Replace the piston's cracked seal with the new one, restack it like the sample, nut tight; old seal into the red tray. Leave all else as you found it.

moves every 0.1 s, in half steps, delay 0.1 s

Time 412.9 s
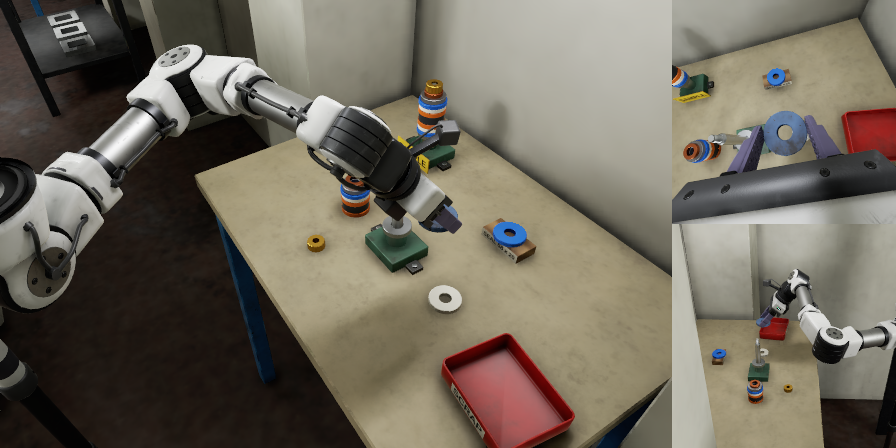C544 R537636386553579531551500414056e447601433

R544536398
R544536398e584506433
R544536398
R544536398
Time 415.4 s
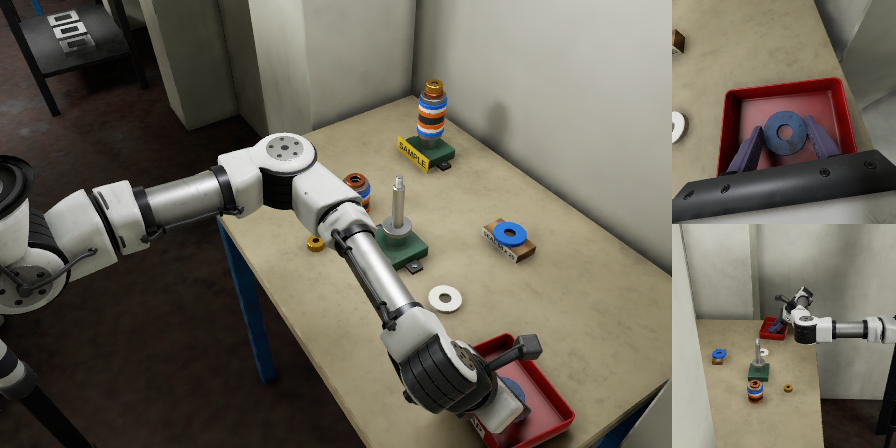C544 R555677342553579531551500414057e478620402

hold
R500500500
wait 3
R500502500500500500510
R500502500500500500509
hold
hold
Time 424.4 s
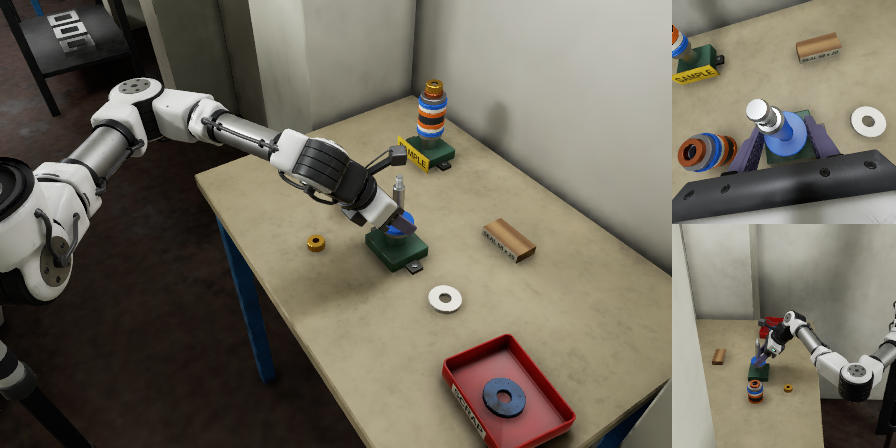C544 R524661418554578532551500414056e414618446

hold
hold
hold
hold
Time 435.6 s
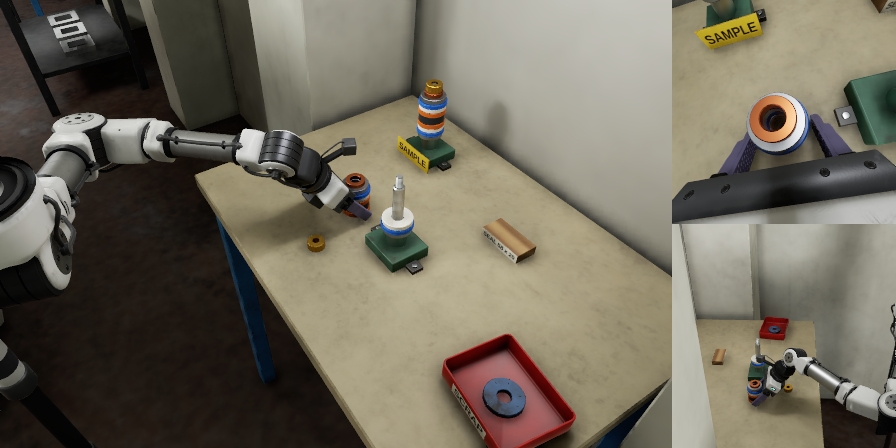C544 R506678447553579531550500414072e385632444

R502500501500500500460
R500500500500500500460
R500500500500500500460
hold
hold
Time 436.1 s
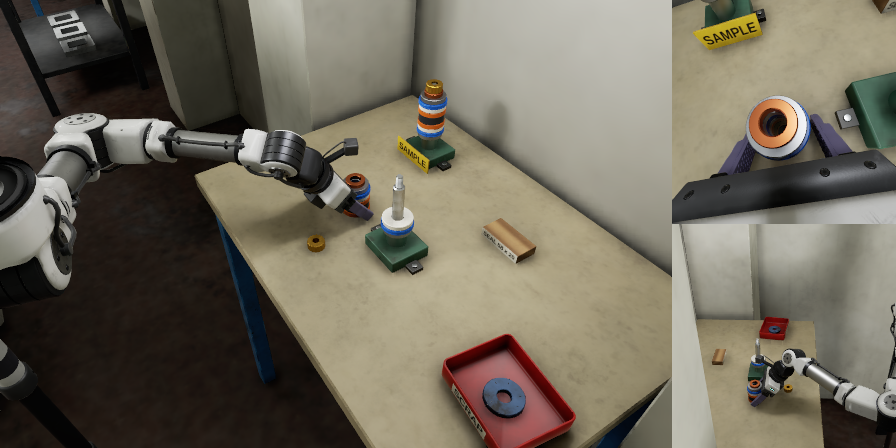C544 R506678447553579531550500414063e385632444

R500500500500500500460
R500500500500500500490
R500500500500500500490
R500500500500500500490
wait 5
R500478500
R500454500
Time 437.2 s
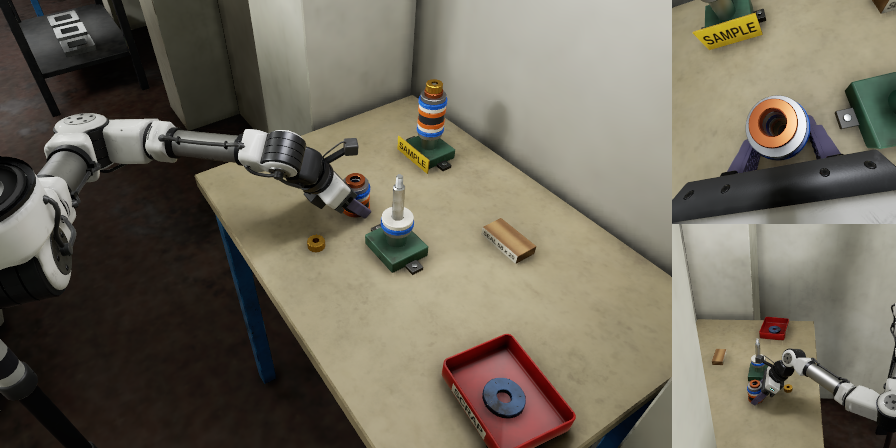C544 R506677447553579531550500414056e385632444

R502422501
R500404500
R500396496
R505398489
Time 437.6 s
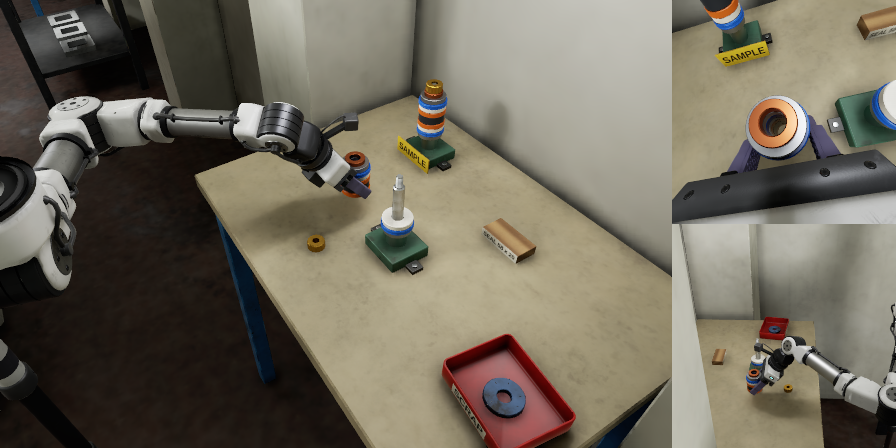C544 R506660447553579531550500414056e386622445

R513404475
R523410465
R530420453
R535428442
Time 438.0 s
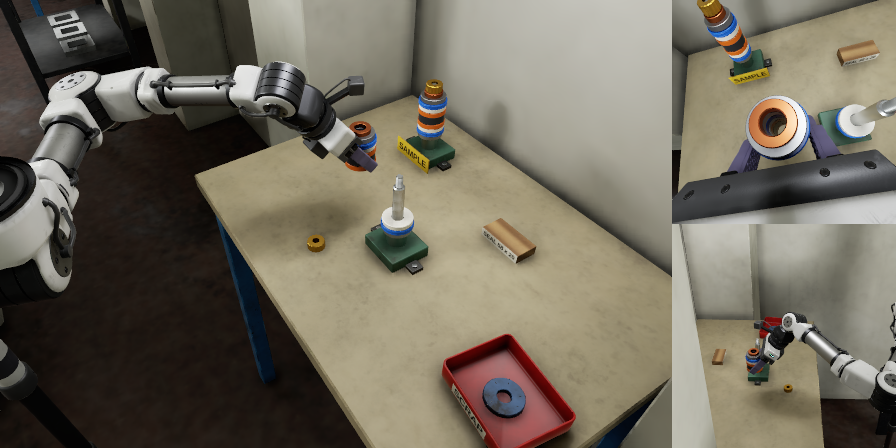C544 R510642440553579531550500414056e393612447

R539436435
R540442433e567452496
R539462435e564460493
R536480437e560472491
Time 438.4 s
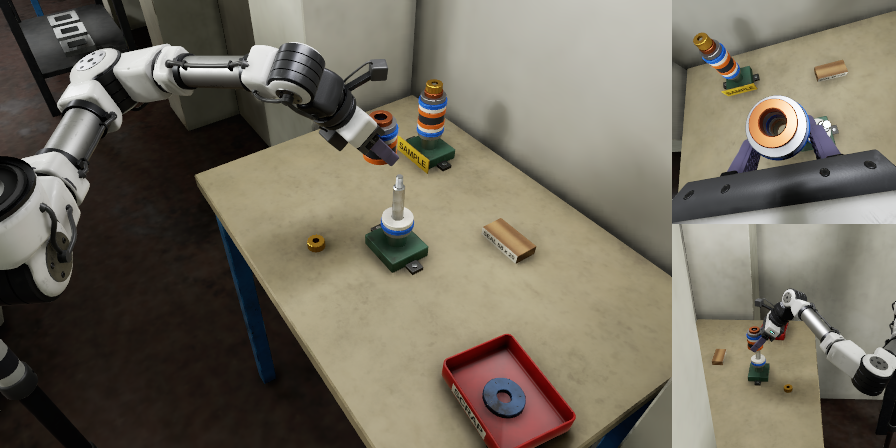C544 R518631427553579531550500414056e406603446

R531500444e552490493
R525506457e542496494
R513504475e524498496
R504500491e508498498
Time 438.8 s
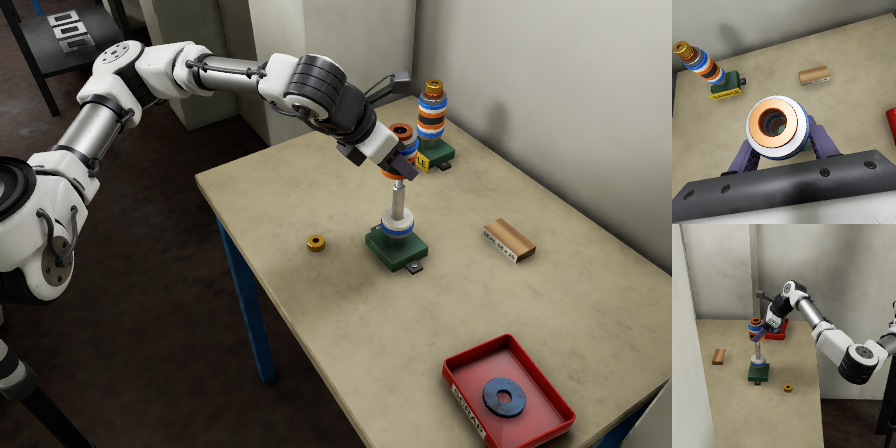C544 R524632418553579531550500414056e415602445

hold
hold
R499508502
R498520499
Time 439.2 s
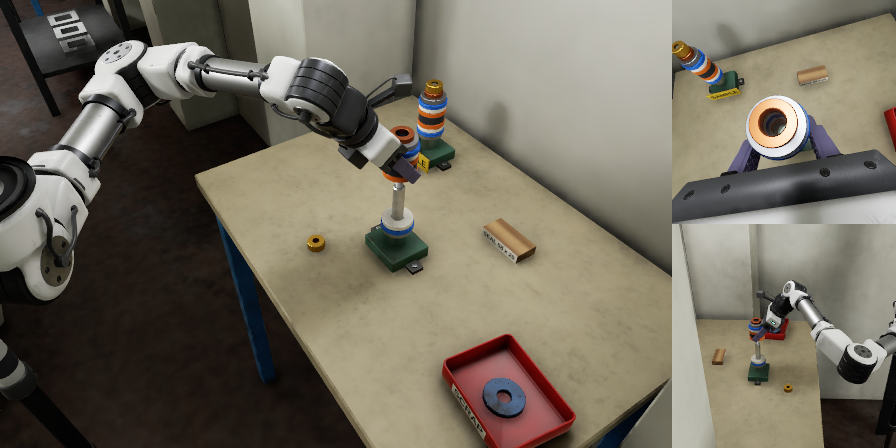C544 R524633418553579531550500413056e415602445

R498532499
R498534499
R498532499
R498526499
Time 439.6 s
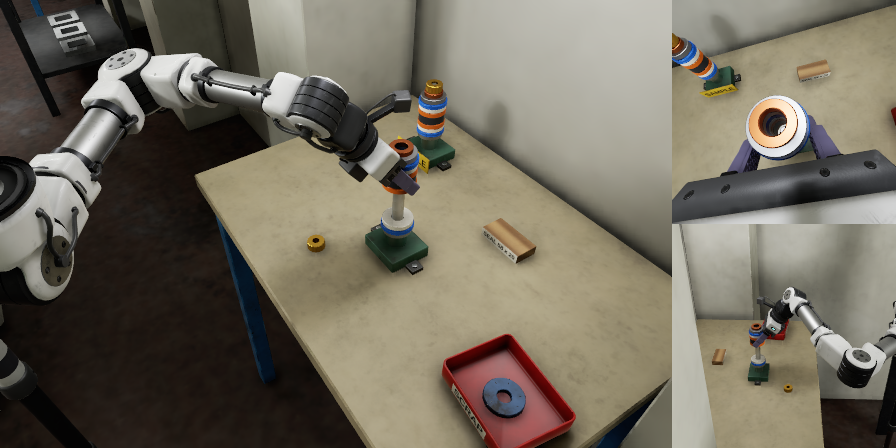C544 R524640418553579531550500414056e415606445

R498526499
R498532499
R498536499
R498538499
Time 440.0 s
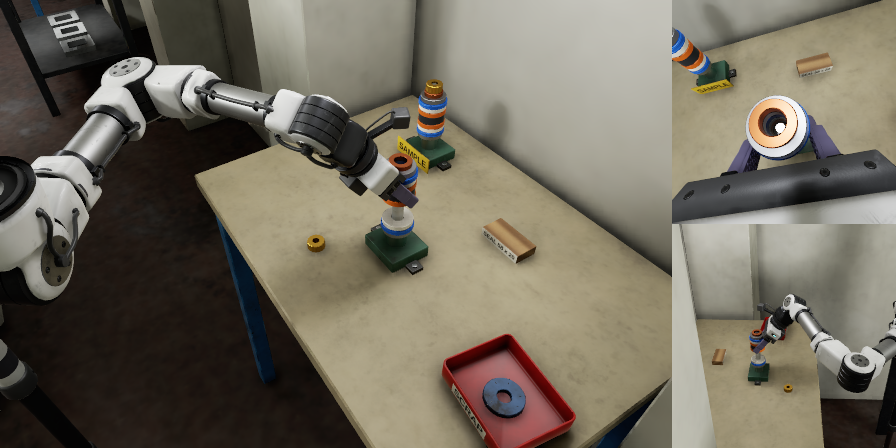C544 R524647417553579531550500413056e414610446

R498536499
R498534499e497512501
R498530499
R498528499
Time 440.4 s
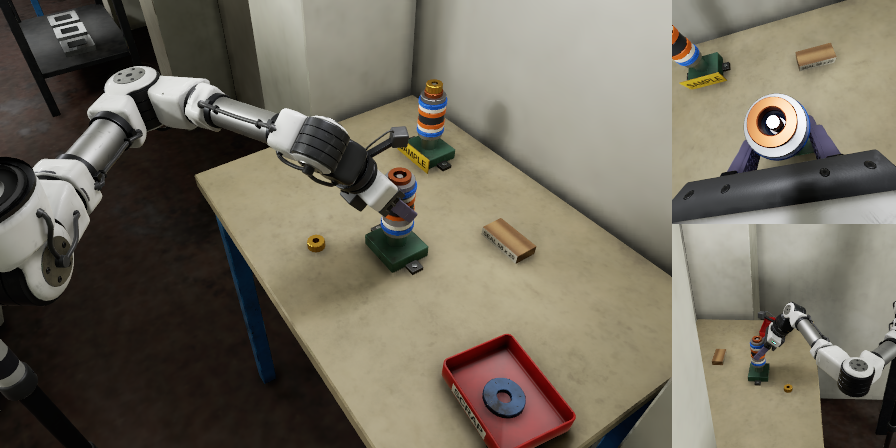C544 R524655417553579531550500414056e414614446

R498514499
R498504499
hold
hold
R500498500
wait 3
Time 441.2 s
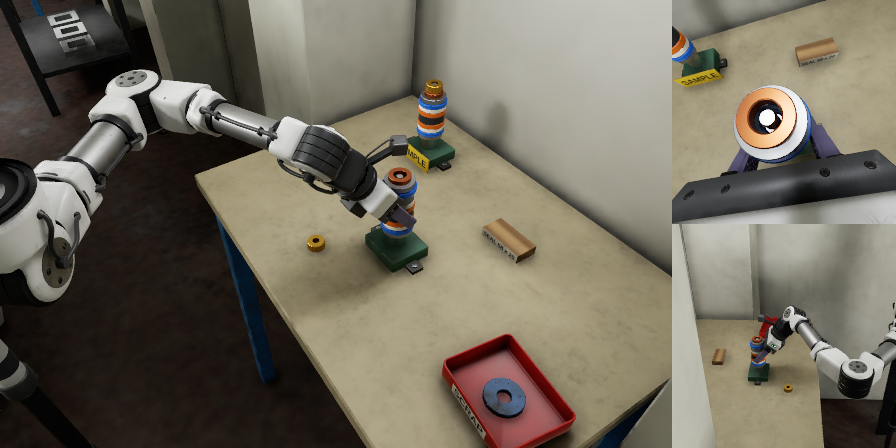C544 R524657417553579531550500414056e414615446

R500500500500500500520
hold
hold
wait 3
R500496500499500502500
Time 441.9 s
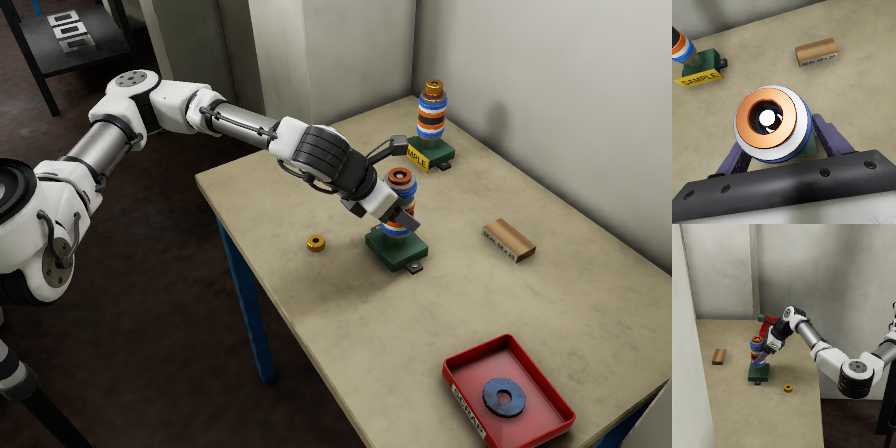C544 R524657418553579531550500414076e414615446

R500484500495500508500
R501466503492500516500
R501444503487498525500
R501430503482498531500
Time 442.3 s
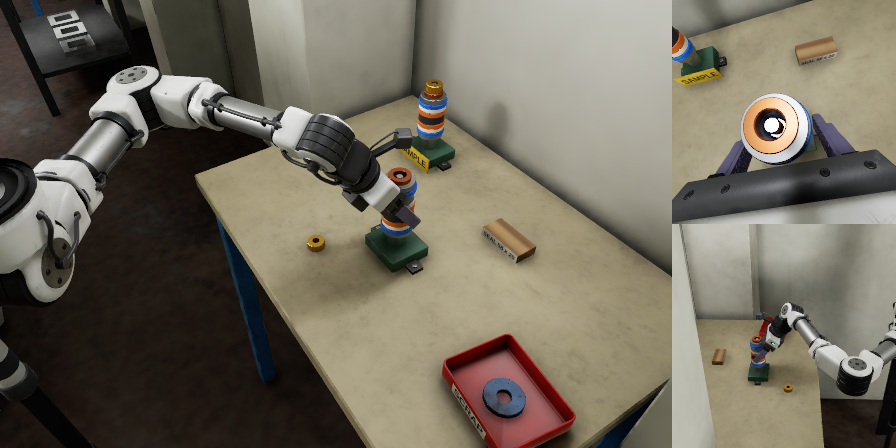C544 R524652418547584528550500414076e417609445

R502422501481500533500
R500430500481500533460
R499446497479500532460
R496466495479500532460
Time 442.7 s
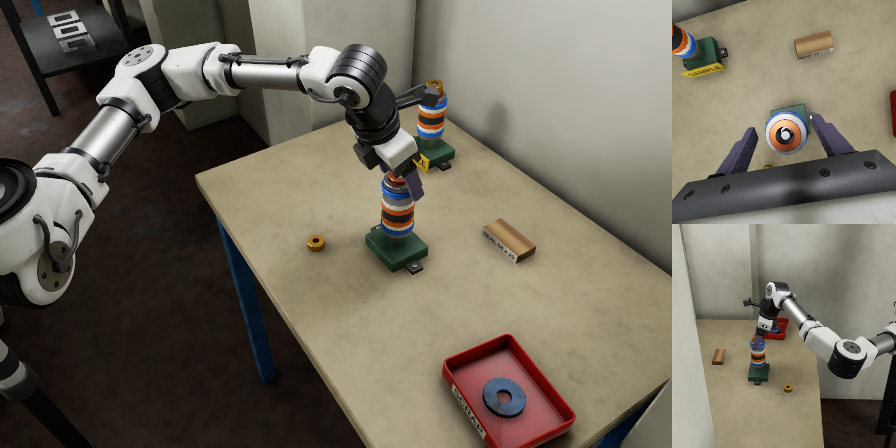C544 R524637418526595515551500414076e427600441

R494480494481500533460e543480480
R494488494483500530500e539478480
R495494497488500523500e530480483
R497496498491500513500
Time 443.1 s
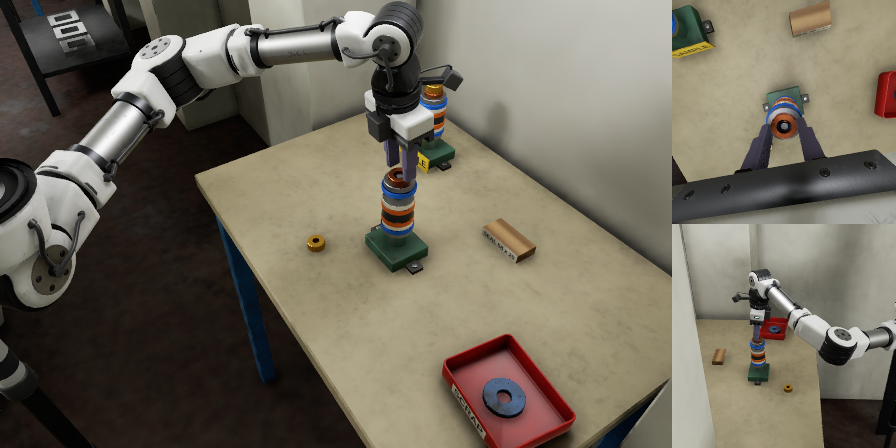C544 R523633416504600502550500414030e435596438

R498498499496500507500
hold
hold
R500500500501500498493
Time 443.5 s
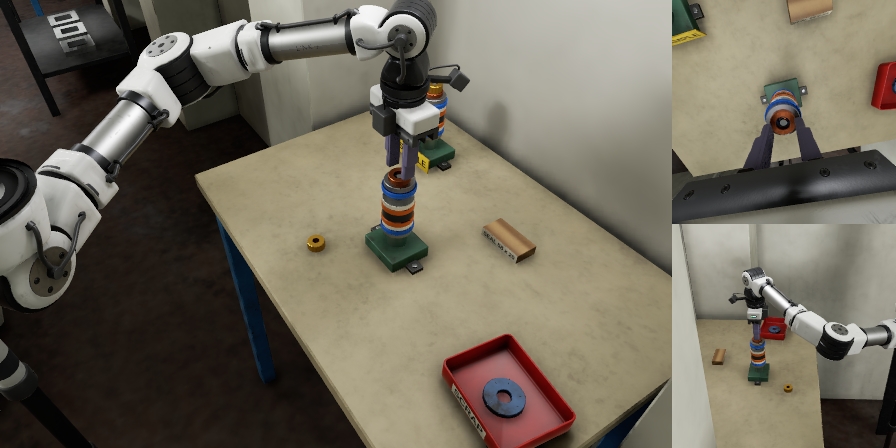C544 R522633416500600500550500414030e436596437

hold
R500500500500500500500
hold
hold
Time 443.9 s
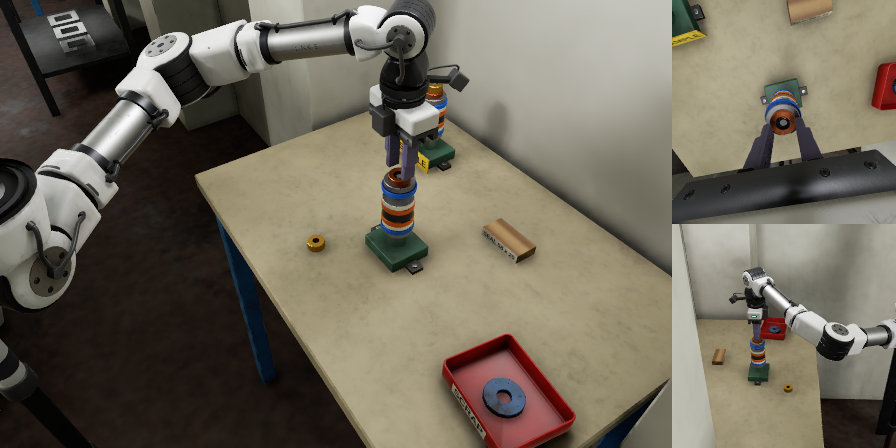C544 R522633416500600500550500413028e436596437

hold
R500504500
R500512500e497498501
R499522502
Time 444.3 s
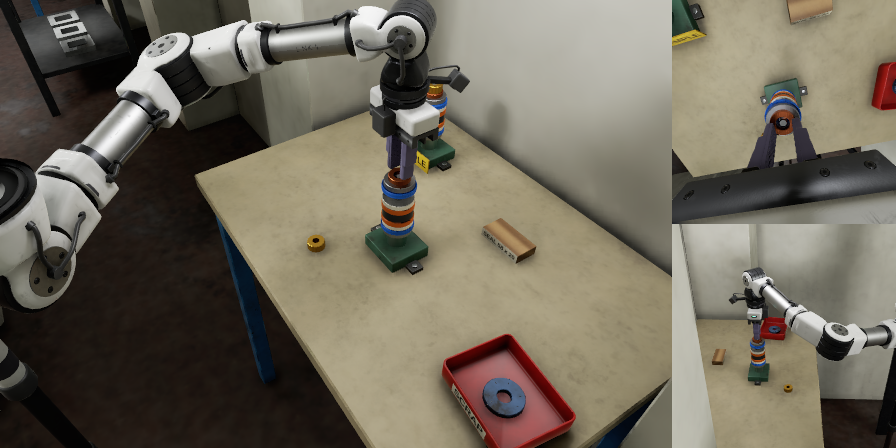C544 R522634416500600500550500413023e436596437

R499528502
R500532500
R502540501
R502540501
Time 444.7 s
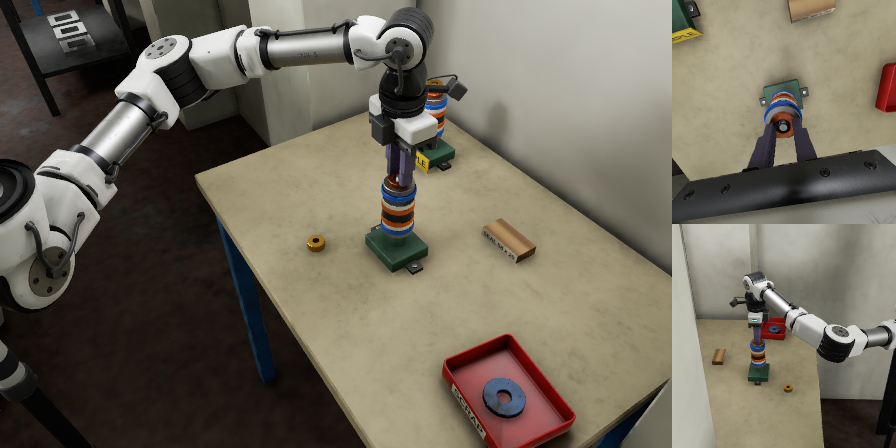C544 R522638416501600500550500414023e436598438

R500528500
hold
hold
R499496502
R499476502e500480496
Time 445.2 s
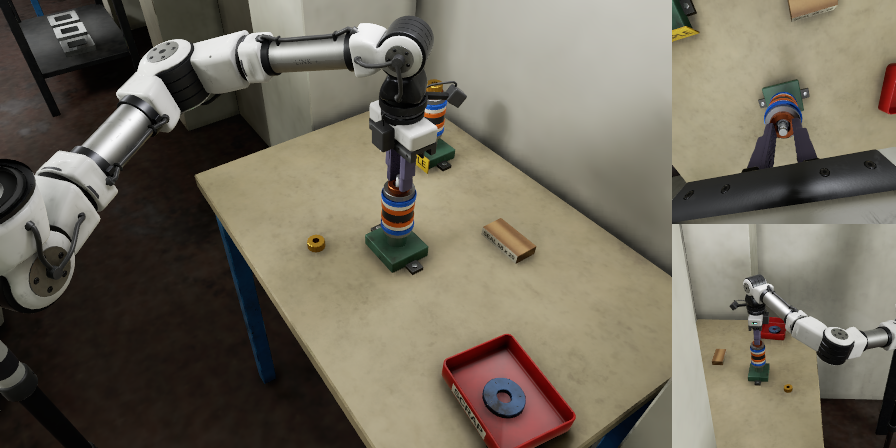C544 R522639416501600500550500414023e436599438

R490458501e492470497
R473454502500500500532e477464502
R446482506e450480515
R422512510e426502526
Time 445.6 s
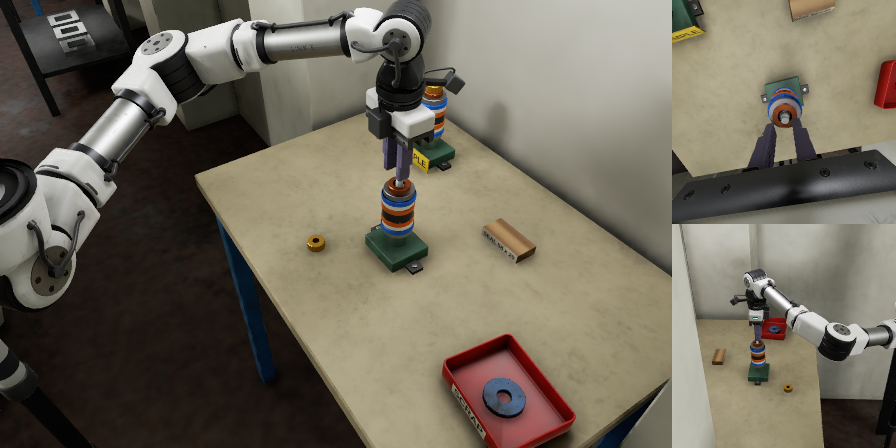C544 R519632417500600500550500414023e431593439

R406532509e410514530
R402536508
R405546511
R414558509
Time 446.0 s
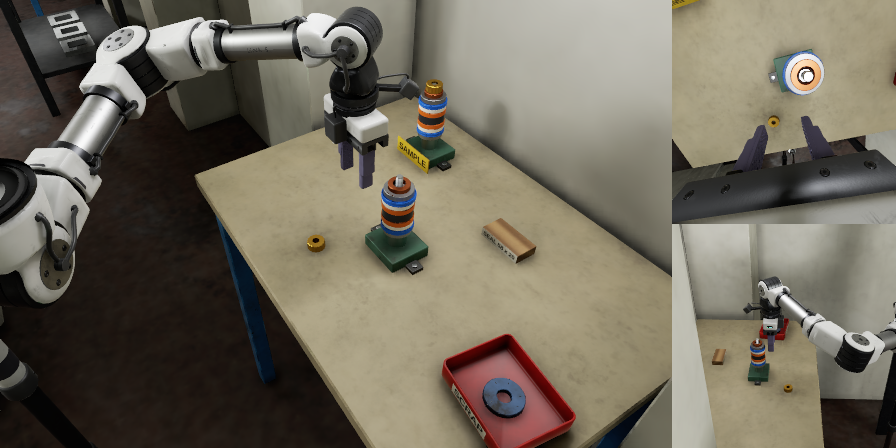C544 R500638419500600500550500414055e411598444

R429576507e428544513
R446588506e442544508
R467598503e461546506
R483598501e481550504
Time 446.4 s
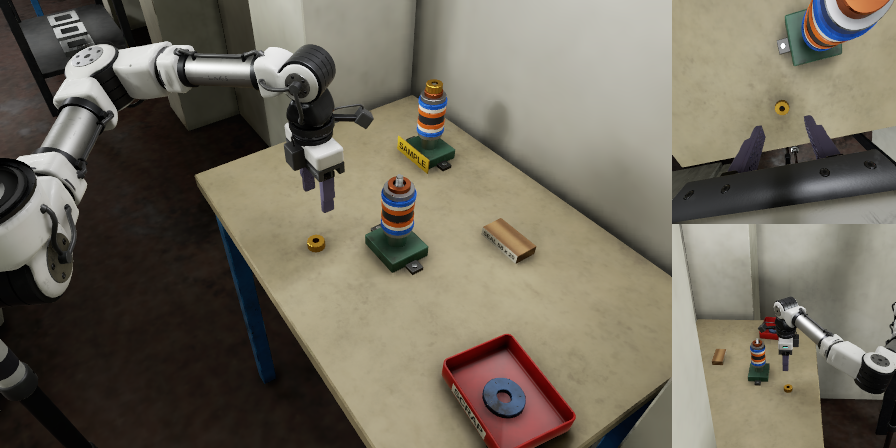C544 R486655420500600500550500414055e399607447

R493580500e492538502
R497554501e499526502
R500528500
hold
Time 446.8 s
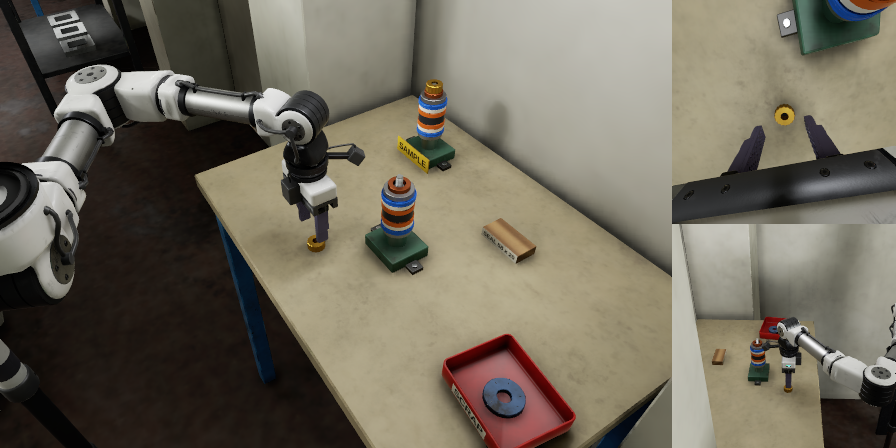C544 R485669421499600500550500414055e398613447

hold
hold
R500516500
R500534500500500500492
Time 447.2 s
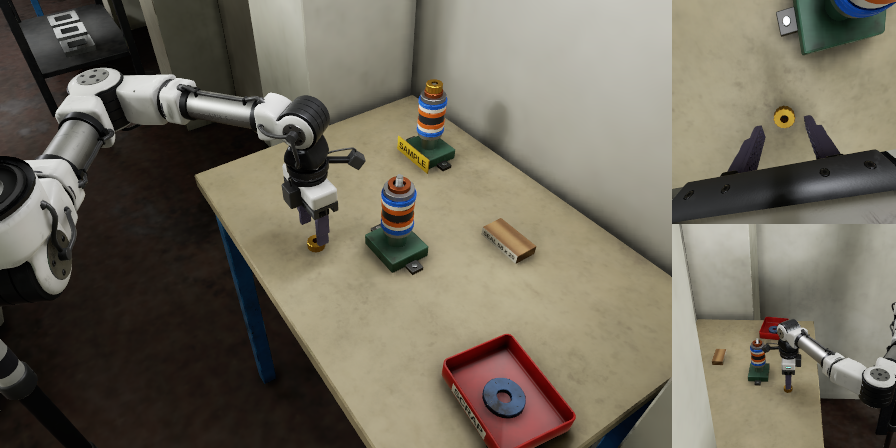C544 R485670421500600500550500414055e398614447

R500544500
R502538501
R500524500
hold
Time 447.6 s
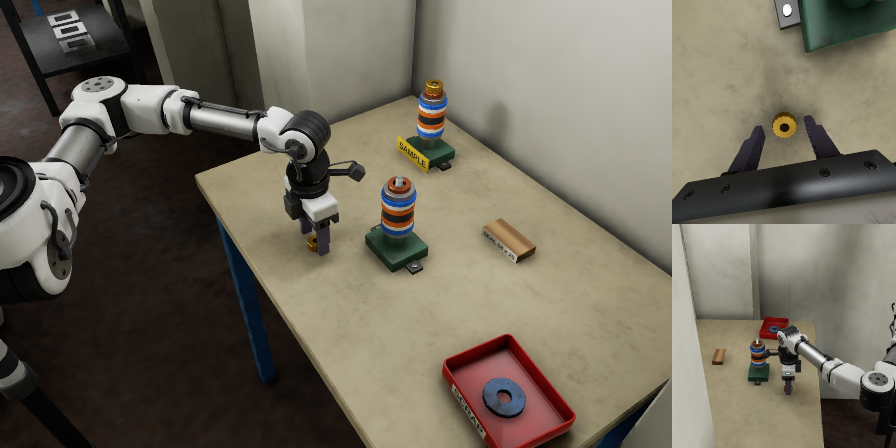C544 R485678421500600500550500414049e398618447

hold
R500500500500500500460
R500500500500500500460
R500500500500500500466
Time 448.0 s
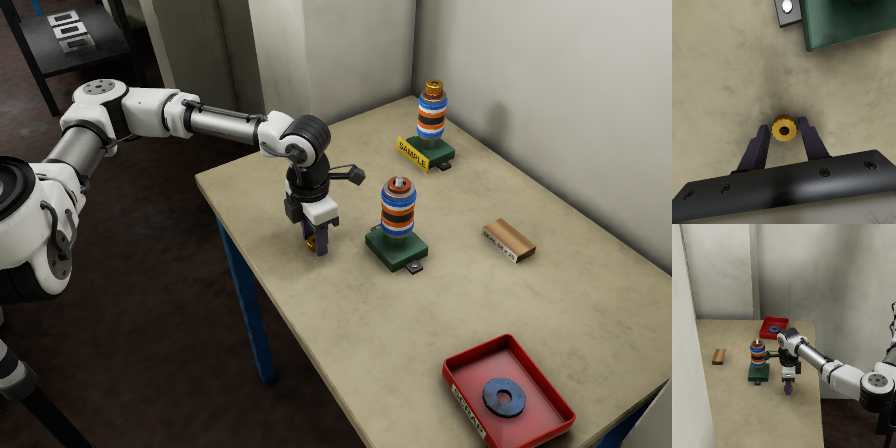C544 R485679420500600500550500414033e398618447

hold
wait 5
R500486500500478500500
R500470500500452500500
R500448500500420500500e501470503
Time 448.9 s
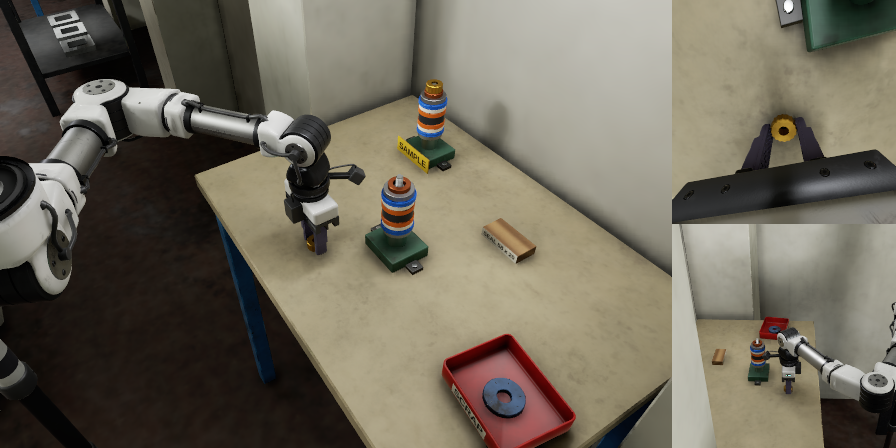C544 R485677421500600500559500419033e398618447

R500434500500398500500
R500426500500386500500e501450498
R500426500500384500500e499448497
R502428501500382500500e502452497
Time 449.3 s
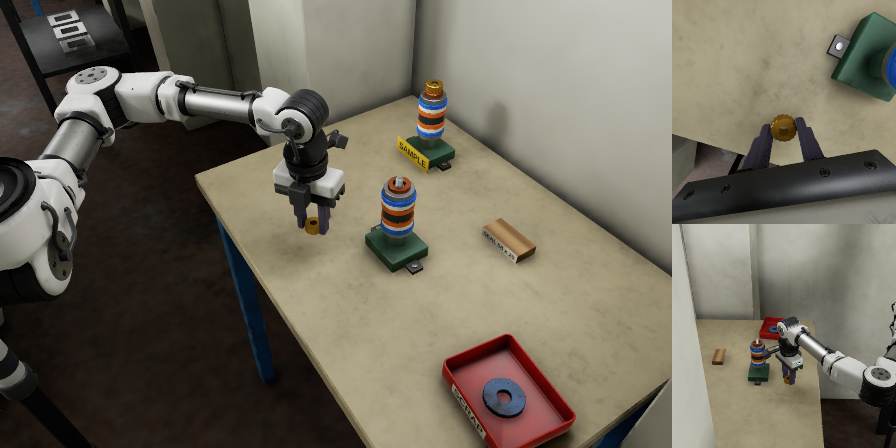C544 R485664420500600500597500478033e398608447

R504430500500382500500e506448494
R510434499500382500500e512448493
R517440499500384500500e518446490
R524448499500384500500e521448490
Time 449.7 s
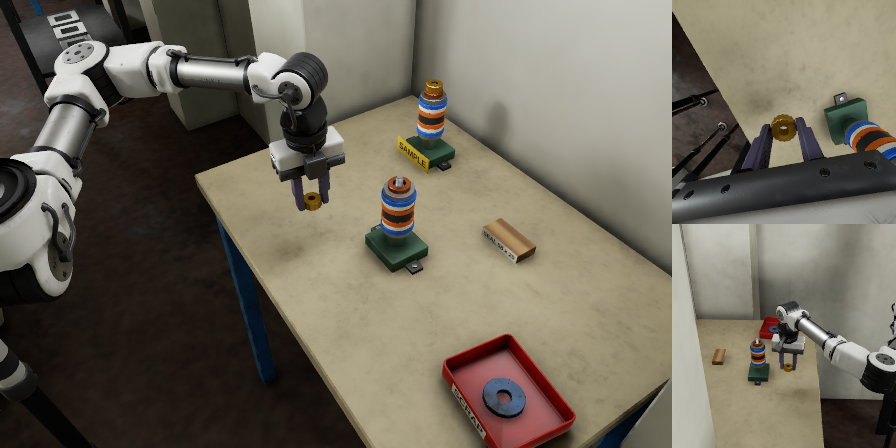C544 R486649420500600500582500557033e400598445

R528456497500382500500e525446487
R531464496500382500500e529448485
R533470497500382500500e530450483
R538472496500384500500e534460484
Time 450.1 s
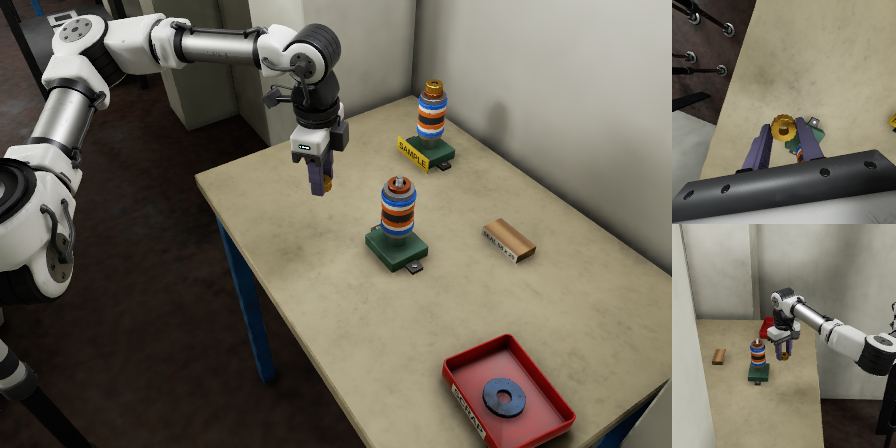C544 R492641420500600500513500599033e405587442

R543474496501384498500e541484491
R545478496501384498500e544488490
R548480495500382500500e548498493
R548480495500382500500e548492488
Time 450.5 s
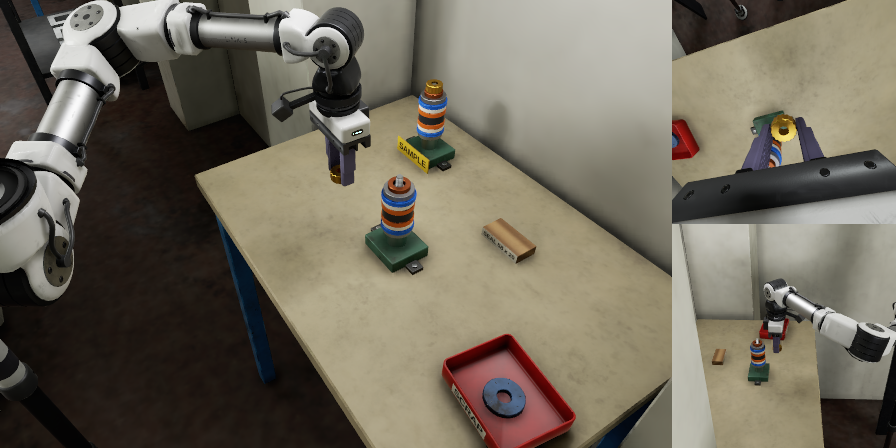C544 R501636419500600500436500577033e414584440

R548480495500382500500e545488486
R548480495501382498500e546494487
R548484495501384498500
R551494495501384498500e549502486
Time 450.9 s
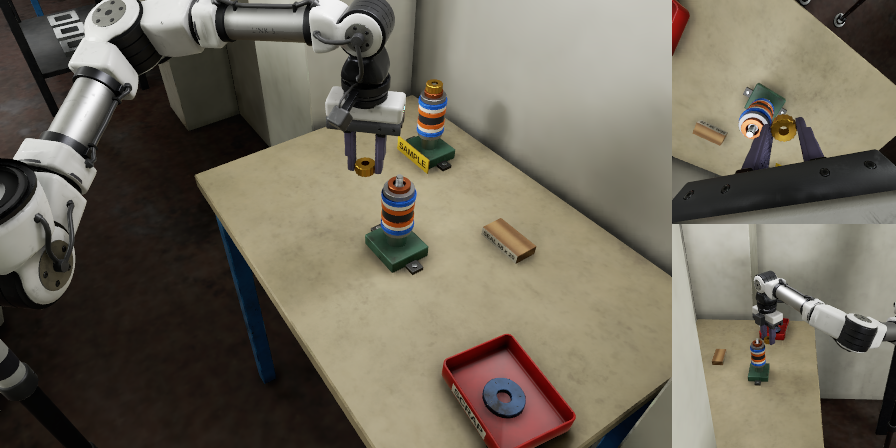C544 R511632418500600500400500504033e424583437

R554502494500388500500e552510486
R547510494500408500500e542508487
R533512497501432498500e529498488
R517506499501462498500
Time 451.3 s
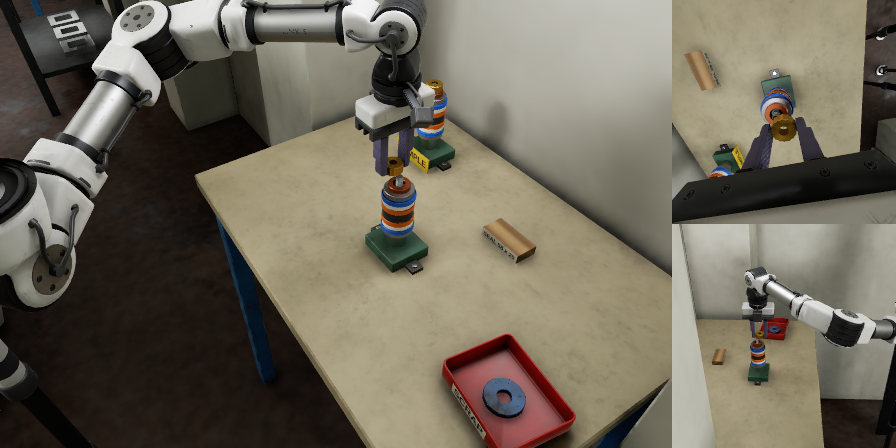C544 R521633416499600500422499437033e433583434

hold
hold
hold
R500502500500492500500
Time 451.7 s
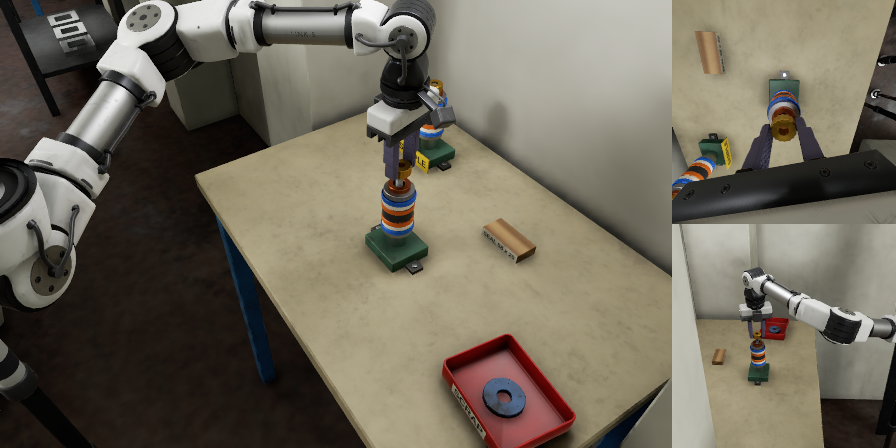C544 R522633416500600500429500429033e434583434

R498504499500482500500
R497506501500474500500
R499506502500470500500
R499506502500476500500
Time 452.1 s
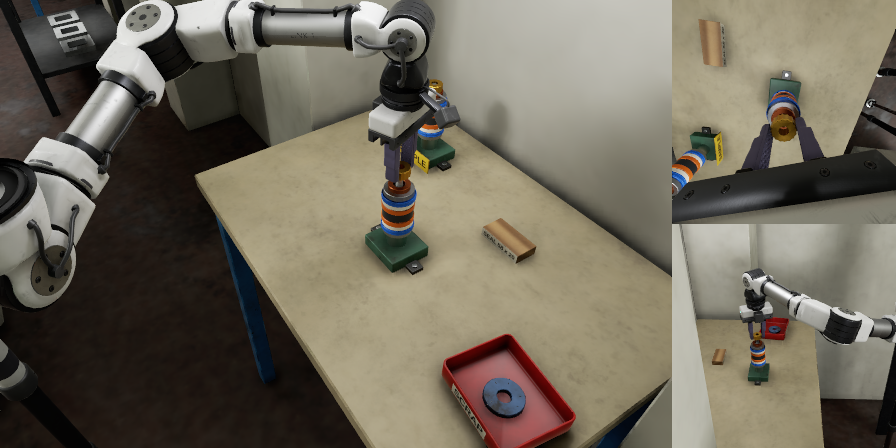C544 R522634416500600500442500418033e433583434

R500508500500486500500
R500514500500494500500
R500516500
R500510500
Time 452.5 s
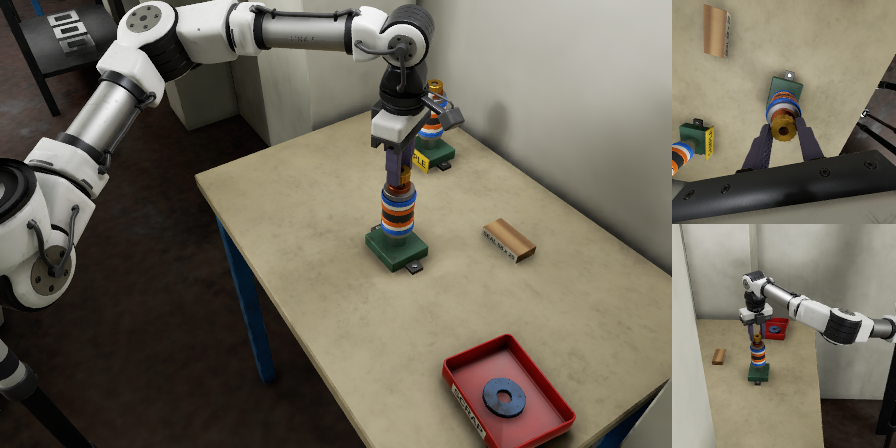C544 R522637417500600500448500415033e433584435

R500504500
hold
hold
R500504500500550500500e499506502
R500504500500600500500
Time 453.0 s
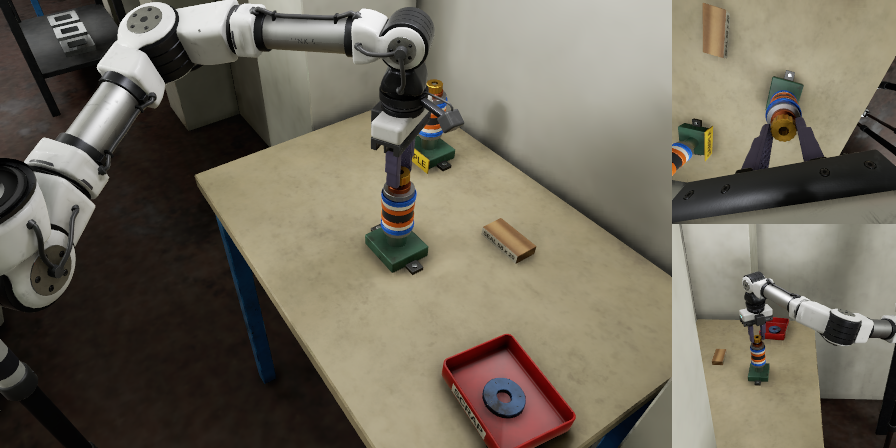C544 R522637417500600500439500421033e433584435

R500504500500624500500e502526508
R498504499500626500500
R499504497500628500500e505524508
R499504497500628500500
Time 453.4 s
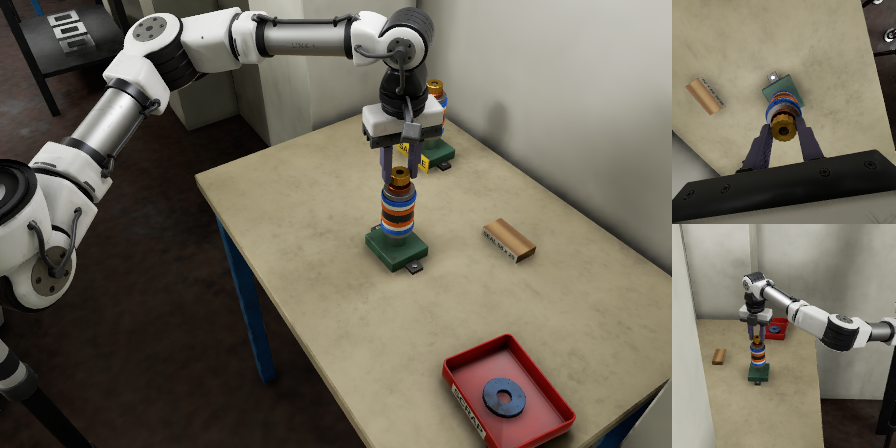C544 R522637417500600500400500497033e434589436

R498504499499628502500e504522505
R498504499499628502500
R497504498499628502500e502520504
R497504498501628503500
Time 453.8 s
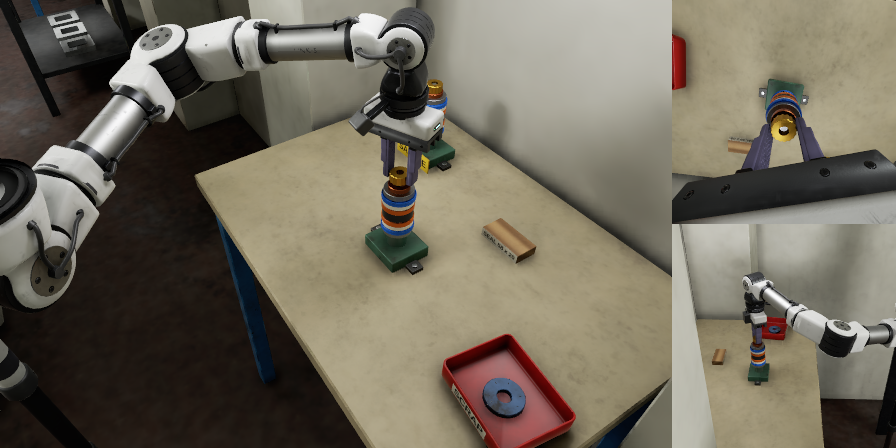C544 R523637417501600500435501576033e435594437

R497504498501628503500e502522504
R496504500501628503500e502520504
R496504500501628503500
R496504500501628503500e504512500
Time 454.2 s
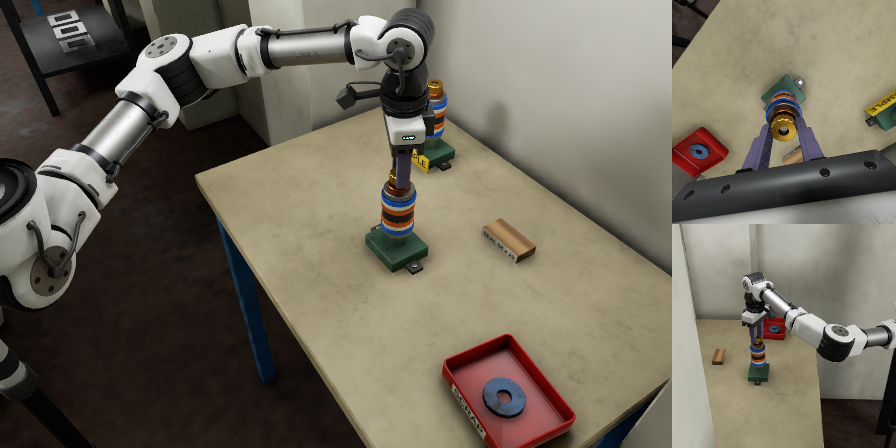C544 R523637416501600500518500598033e436598438

R496504500502628501500e496490500
R496504502502628501500e496486500
R496504502502628501500
R496504502502628501500e501514503
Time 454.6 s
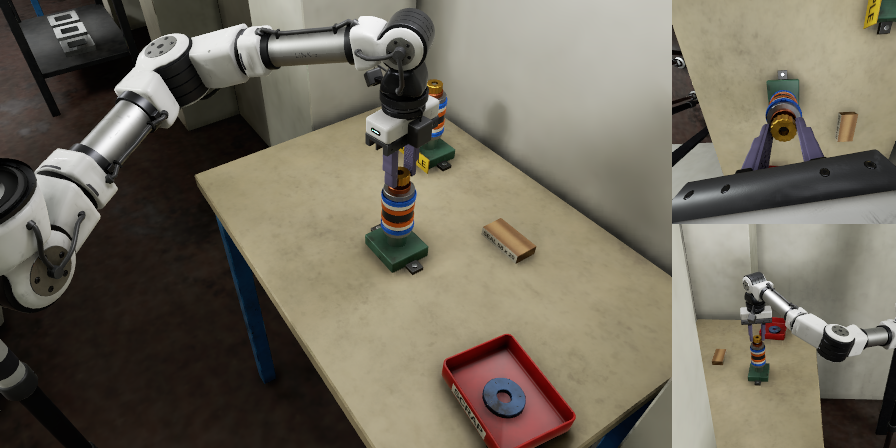C544 R523637416501600499588500547033e436597438

R496504502502628501500e502508501
R498504503502626501500e497486498
R498504503502626501500e496490500
R498504503502628501500e500500500
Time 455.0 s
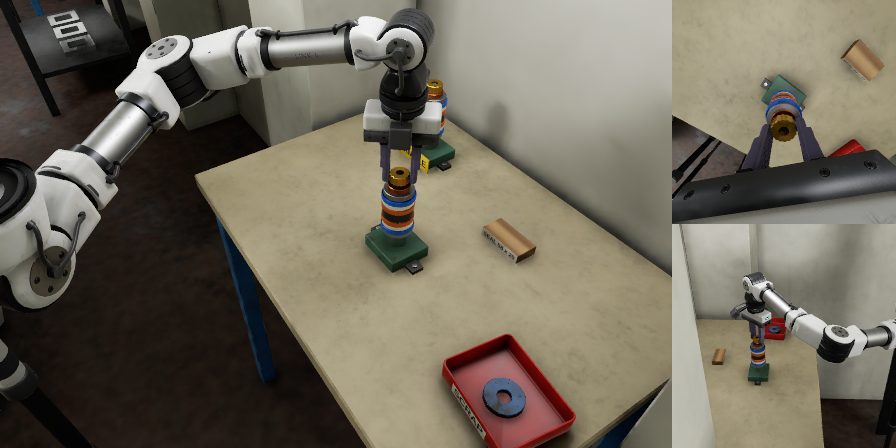C544 R522637416500600499592499462033e435597438

R499504502502628501500
R499504502502628501500e504512500
R499504502502628501500
R501502503502620501500e502512501
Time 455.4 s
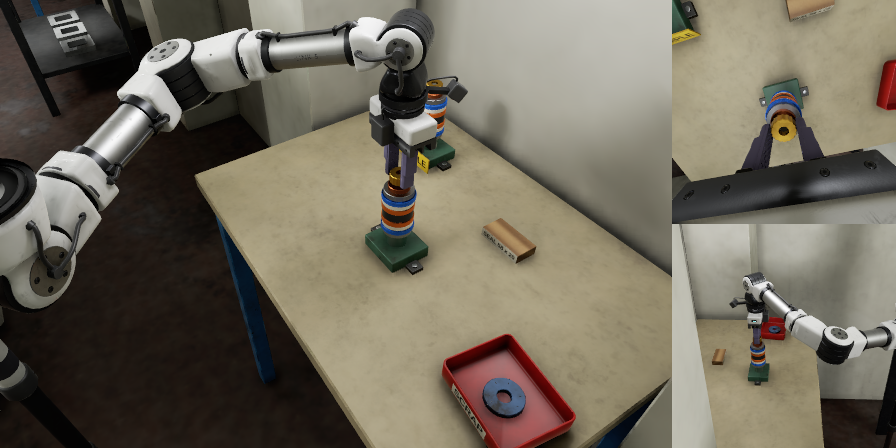C544 R522637416500600500528500404033e436599438

R501502503502578501500
hold
R500502500500506500500
hold
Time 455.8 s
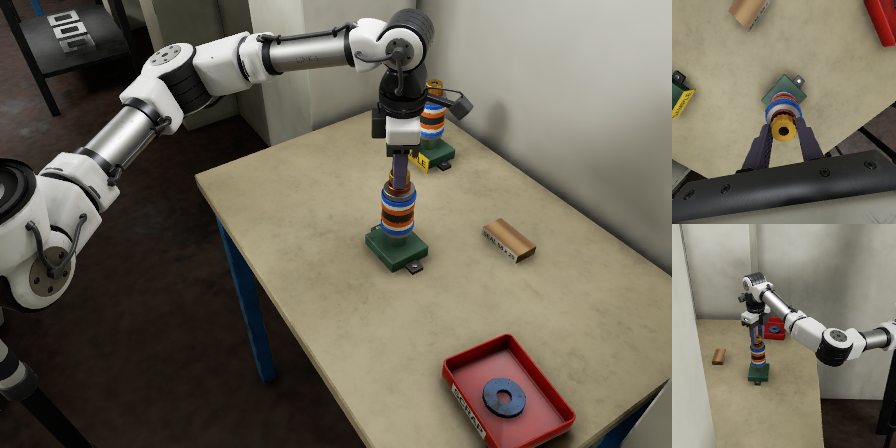C544 R522637416500600500494500400033e436601438

R500504500502502501510
hold
R500504500500500500500
hold
hold
